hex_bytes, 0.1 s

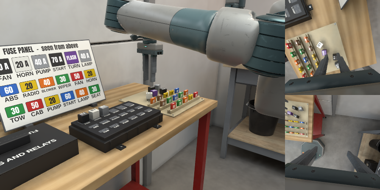R 452 57 1205, 0 100 0, 65 0 76, 128. L 34 261 1067, 1 100 -1, -65 1 76, 36. Base. Camera 1212, 0 31 95, 100 -1 0

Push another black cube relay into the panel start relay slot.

8008008008008008000007CF81783F800800800B70800800800
